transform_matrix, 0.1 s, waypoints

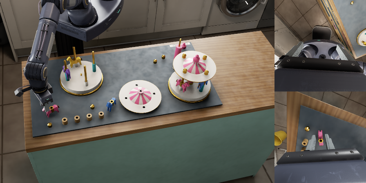R 229 -750 85, 0 0 -100, -88 47 0, 30. L 304 54 423, 0 0 -100, 0 -100 0, 110. Base. Camera 919 -1418 1276, -24 60 -76, 90 42 6
right matrix: -0.469 -0.883 -0.004 0.229 -0.883 0.469 0.001 -0.750 0.001 0.004 -1.000 0.085; gripper: 0.030
left matrix: 1.000 0.000 -0.002 0.304 0.000 -1.000 0.001 0.054 -0.002 -0.001 -1.000 0.423; gripper: 0.110
base: 0.000 0.000 0.000

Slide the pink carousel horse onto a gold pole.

right matrix: -0.467 -0.884 -0.001 0.228 -0.884 0.467 0.001 -0.750 0.000 0.001 -1.000 0.070
left matrix: 1.000 0.000 -0.001 0.304 0.000 -1.000 0.000 0.055 -0.001 0.000 -1.000 0.423
base: 0.000 0.000 0.001
